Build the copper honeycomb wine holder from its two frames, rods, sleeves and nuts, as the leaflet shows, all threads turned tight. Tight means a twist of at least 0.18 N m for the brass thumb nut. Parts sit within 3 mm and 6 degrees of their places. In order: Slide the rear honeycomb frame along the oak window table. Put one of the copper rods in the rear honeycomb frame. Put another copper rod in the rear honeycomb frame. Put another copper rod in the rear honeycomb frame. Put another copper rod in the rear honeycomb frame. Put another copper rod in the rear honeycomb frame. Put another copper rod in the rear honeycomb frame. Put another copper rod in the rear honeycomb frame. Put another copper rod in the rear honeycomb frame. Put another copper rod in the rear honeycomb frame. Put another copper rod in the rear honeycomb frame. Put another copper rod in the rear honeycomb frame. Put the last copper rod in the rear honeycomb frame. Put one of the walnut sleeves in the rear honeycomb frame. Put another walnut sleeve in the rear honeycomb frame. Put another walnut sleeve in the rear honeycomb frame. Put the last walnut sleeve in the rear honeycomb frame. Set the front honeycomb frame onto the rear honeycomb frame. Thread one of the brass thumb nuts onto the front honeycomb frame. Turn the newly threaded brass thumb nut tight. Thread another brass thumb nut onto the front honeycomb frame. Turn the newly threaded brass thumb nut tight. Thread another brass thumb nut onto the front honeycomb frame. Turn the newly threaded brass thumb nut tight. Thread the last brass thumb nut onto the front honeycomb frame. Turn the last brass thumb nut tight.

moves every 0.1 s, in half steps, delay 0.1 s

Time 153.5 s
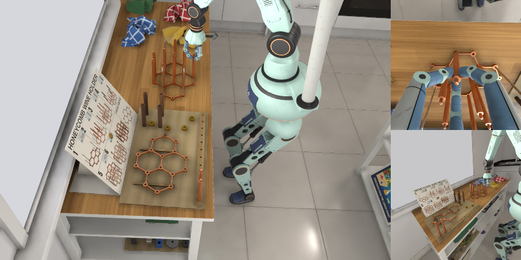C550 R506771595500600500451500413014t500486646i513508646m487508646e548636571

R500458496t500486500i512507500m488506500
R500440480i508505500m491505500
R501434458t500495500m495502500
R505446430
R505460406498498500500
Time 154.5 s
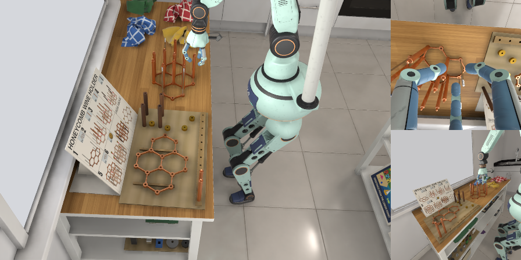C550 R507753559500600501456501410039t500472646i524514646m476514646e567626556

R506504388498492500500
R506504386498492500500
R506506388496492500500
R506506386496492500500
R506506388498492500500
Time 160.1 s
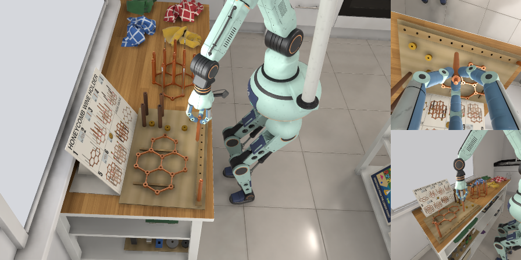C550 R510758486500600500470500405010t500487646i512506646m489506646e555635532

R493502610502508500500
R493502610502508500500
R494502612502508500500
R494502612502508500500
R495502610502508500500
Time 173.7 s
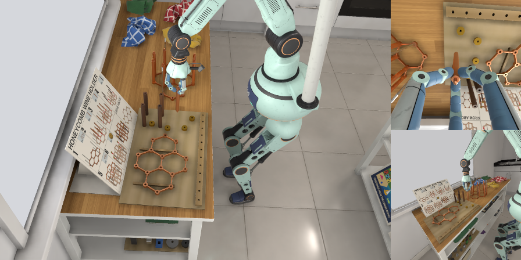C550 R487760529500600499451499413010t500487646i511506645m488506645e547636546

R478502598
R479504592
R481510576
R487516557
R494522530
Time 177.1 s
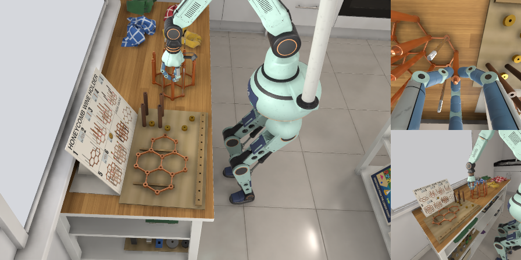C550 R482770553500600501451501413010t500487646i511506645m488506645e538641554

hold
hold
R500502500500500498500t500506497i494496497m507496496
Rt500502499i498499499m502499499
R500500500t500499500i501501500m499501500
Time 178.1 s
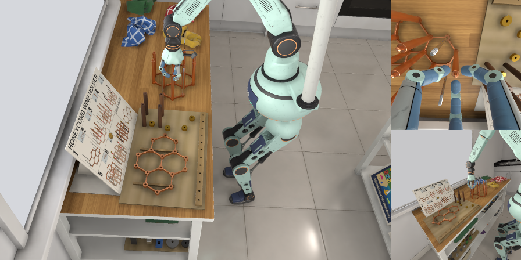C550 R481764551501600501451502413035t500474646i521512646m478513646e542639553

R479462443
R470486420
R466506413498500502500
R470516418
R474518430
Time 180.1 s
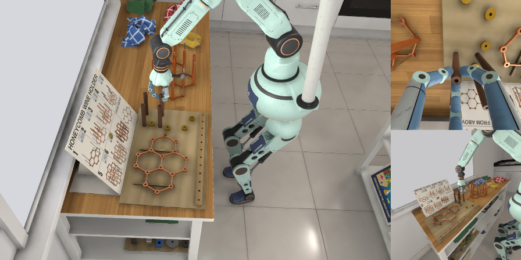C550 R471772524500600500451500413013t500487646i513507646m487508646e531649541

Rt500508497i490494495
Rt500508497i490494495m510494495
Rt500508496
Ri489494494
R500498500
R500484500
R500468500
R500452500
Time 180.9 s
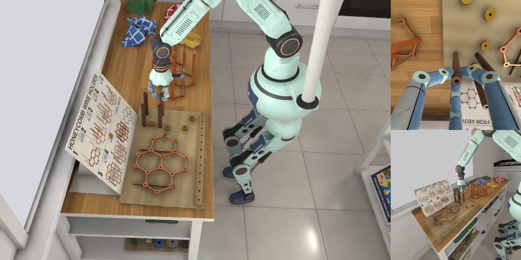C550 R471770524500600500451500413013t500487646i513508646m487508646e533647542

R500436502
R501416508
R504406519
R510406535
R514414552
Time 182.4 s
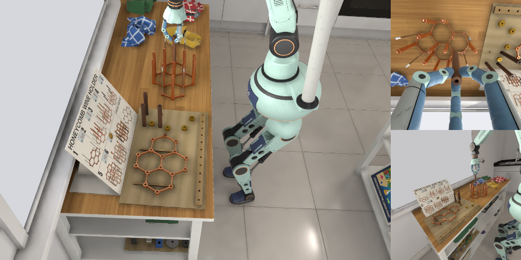C550 R484730576500600500451499413013t500487646i513508646m487508646e561629561

R524494604
R524494602i489493494
R522494597
R521496591
R517498579
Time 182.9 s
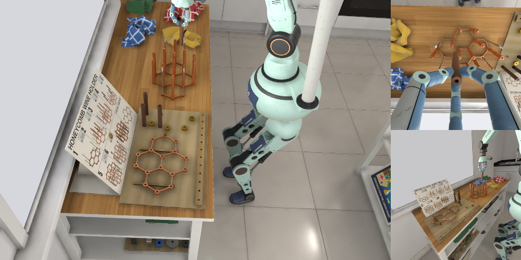C550 R491728604500600500451499413013t500487646i513507646m487507646e561629567

R513500562
R509506539
R506512519
R501510506
hold
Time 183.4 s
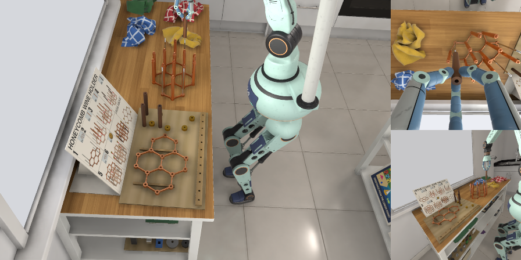C550 R494729616500600500451500413013t500487646i513507646m487507646e559630571

hold
hold
R500502500
R502506502498500500500
R502508502
R502508502498500500500
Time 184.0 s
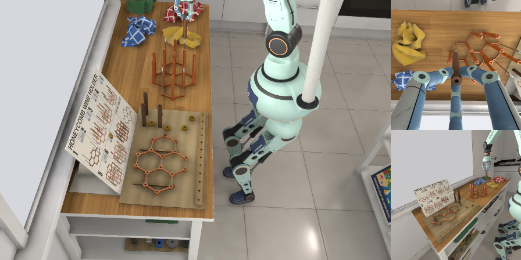C550 R494730616500600500451500413013t500487646i513507646m487507646e558630571

R500506500
R500504500
hold
hold
R500500500
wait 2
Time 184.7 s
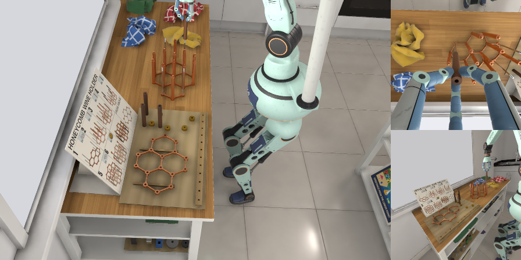C550 R494731616500600499451499413013t500487646i513507646m487507646e558631572

R498502500
hold
R500504500
R500506500
R500508500
R500508500
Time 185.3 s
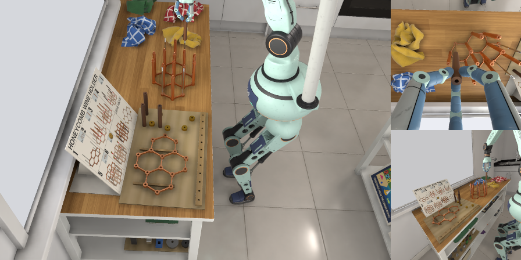C550 R494733616500600499451499413013t500487646i513507646m487507646e557631572

R500508500
R500506500
R500504500
hold
hold
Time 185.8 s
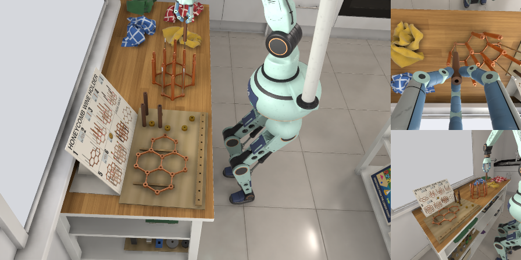C550 R494734616500600499451499413013t500487646i513507646m487507646e557631572

hold
R500514500
R500532500
R500546500
R500556500498500500500
R500564500
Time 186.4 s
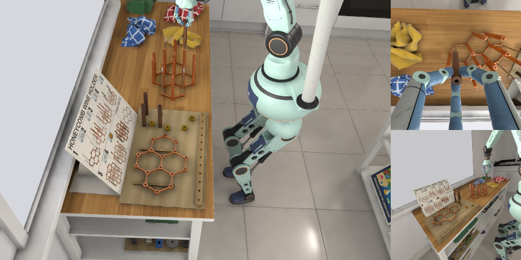C550 R494742616500600499451499413013t500487646i513507646m487507646e553634575

R500568500
R500570500
R500570500
R498566500
R498558502
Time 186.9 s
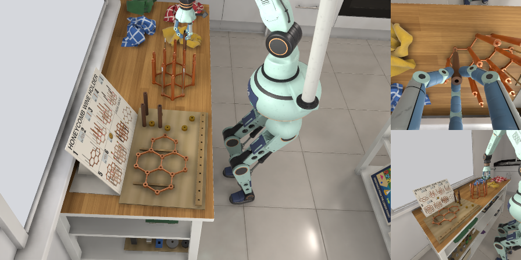C550 R494761616501600498451498413013t500487646i513507646m487507646e544640580

R500548502
R500538500
R500526500
R500516500
R498506500
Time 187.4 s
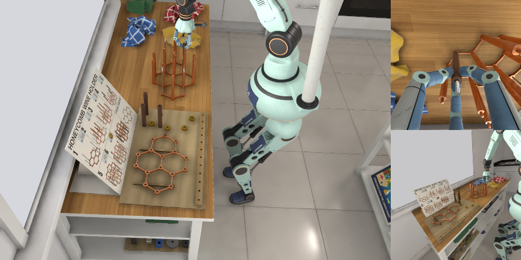C550 R494771616501600498451498413012t500487646i513507646m488507646e540644583

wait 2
Rt500504499i494497497m505497498
R500500500t500501500i499500500m500500501
Rt500498500i502501500m498501500
R500496500t500496500i503502500m496502500
R500480500t500488500i509505500m491505500
R500458498t500485500i512507500m488507500
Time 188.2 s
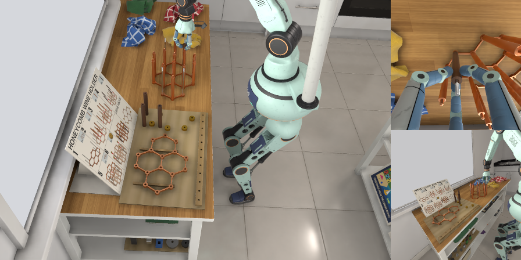C550 R494771616500600498451498413019t500484646i516508646m485509646e541643582

R499438492t500489500i509506500m491505500
R496428479m495503500
R490428452i501501500
R485438426
R481460407500500500500
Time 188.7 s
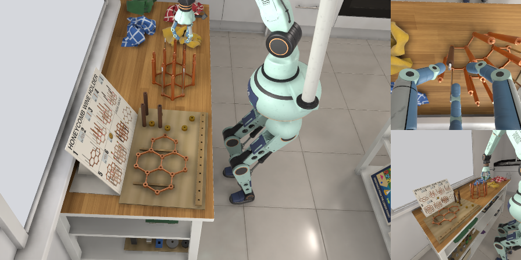C550 R492753609500600498451499413043t500471646i526515646m475515646e550635573

R478482399
R478498397
R479508395
R479514395500500500500
R479516395
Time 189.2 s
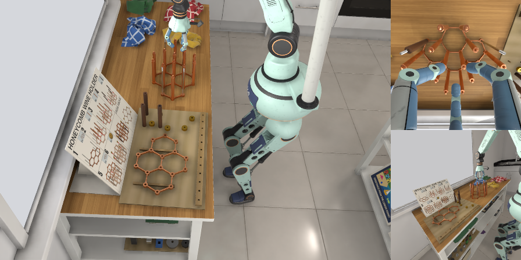C550 R486751581500600499450500413043t500471646i526515646m475515646e551633562

R479516395
R478516397
R479516395
R479516395
R478516397
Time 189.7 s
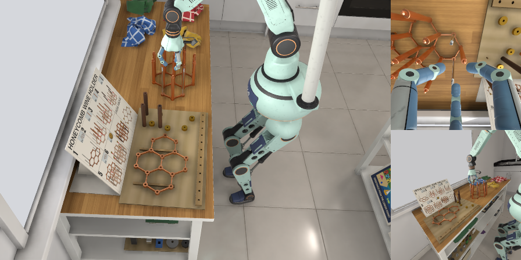C550 R480755552500600500450500413043t500471646i526515646m475515646e545636553

R478516397
R479516395500500500500
R481516395
R480516399
R481516407
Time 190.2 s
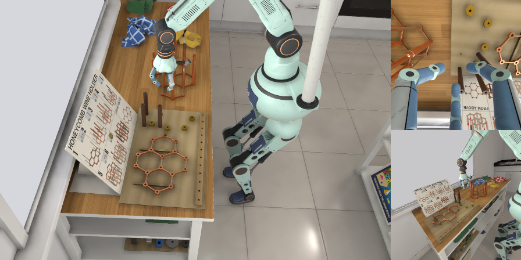C550 R474759523501600501450501413043t500471646i526515646m475515646e538643541

R483514421
R487514438
R492516463
R496516483
R499510494
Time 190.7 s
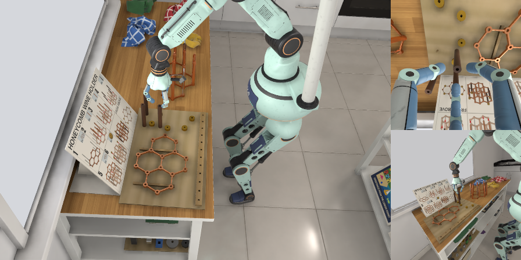C550 R470764507501600501450501413043t500471646i526515646m475515646e534649534

hold
hold
hold
R498524502t500506500i495498500m504497500
R498546504t500512500i490495500m509494500
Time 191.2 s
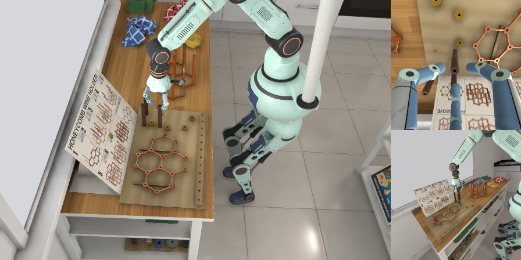C550 R470766506500600500450500413041t500472647i525514646m475514646e533650534

R500542502t500512500i490494500m510494500
R500520500t500510500i490494500m510495500
Rt500503499i496498499m504498499
Rt500503500i497498500m503498500
Rt500503499i497498499m503498499
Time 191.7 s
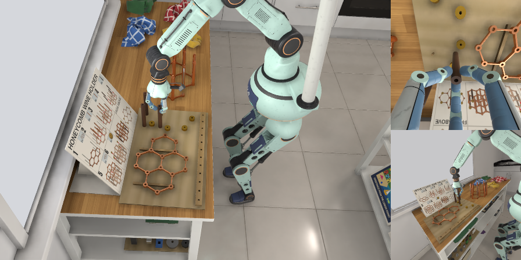C550 R470772507500600500450500413016t500485646i514508646m486508646e530653533

Rt500506498i493496497m507496497
Rt500509496i489493494m511494494
hold
Ri490494494
hold
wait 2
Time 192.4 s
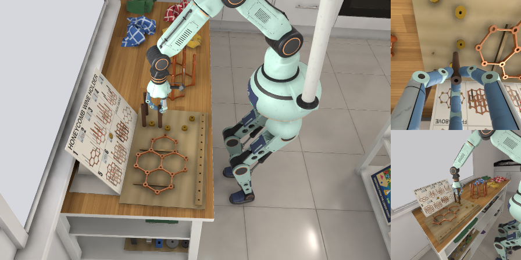C550 R470772507500600500450500413013t500486646i513507646m487507646e530653533

hold
R500498500
R500486500
R500468500
R500448500
R500432502
R501414510
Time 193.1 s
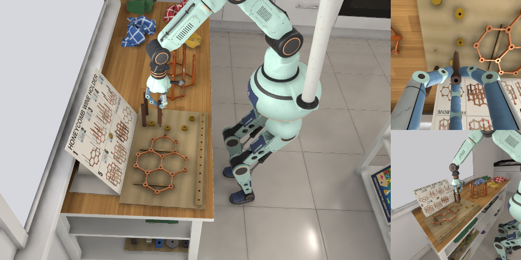C550 R470761507500600500450500413013t500486646i512507646m488507646e535648535

R501402522
R499402540
R499410558
R499426574
R499440589
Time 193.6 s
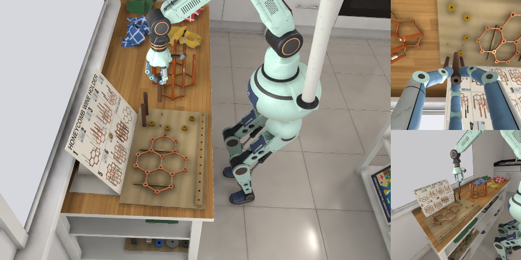C550 R470737519500600500450500413013t500486646i512507646m488507646e545638544

R498456600
R497470606
R499480607
R499484609
R497486610
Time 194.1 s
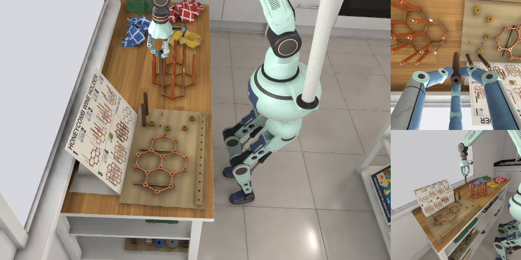C550 R470728548500600499450499413013t500486646i512507646m488507646e551633554

R497486610
R499486609
R499486609
R499486609
R499486611
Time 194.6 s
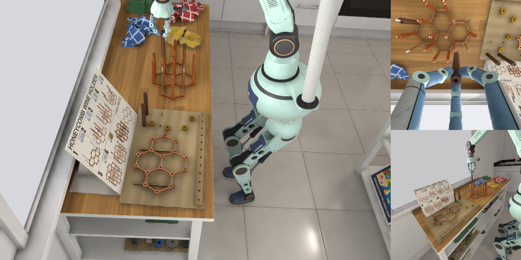C550 R470724578500600499450500413013t500486646i512507646m488507646e550633562

R497488610
R497492608t500508496i491495495m509494495
R497498604
R498504597
R498514580
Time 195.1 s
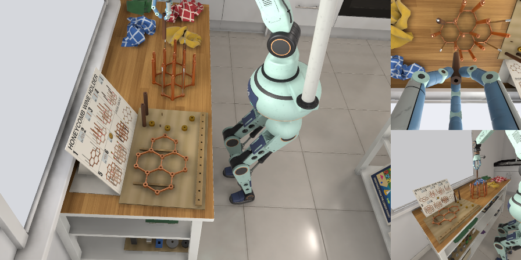C550 R470723607501600499450500413013t500486646i512507646m487507646e546637573

R499524558
R500530530
R501526510
R500516500
hold
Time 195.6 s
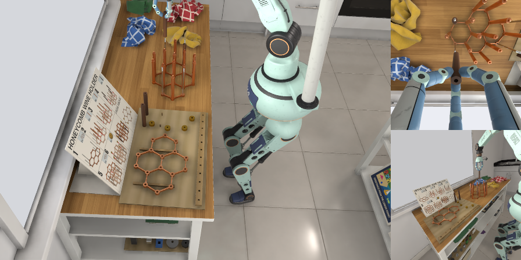C550 R470729615500600500450500413013t500486646i512508646m487507646e543640577

R500500500
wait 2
R500502500
R500506502502500500500
R500508504
R500506504
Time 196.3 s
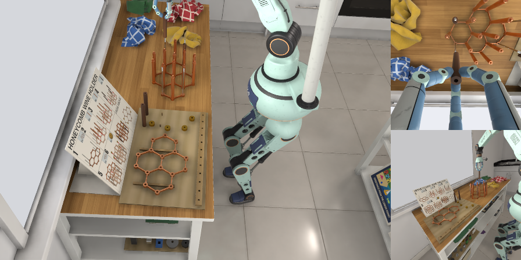C550 R470730616500600501450501413013t500486646i512508646m487507646e543640577

R500506502
R500506500
hold
hold
hold
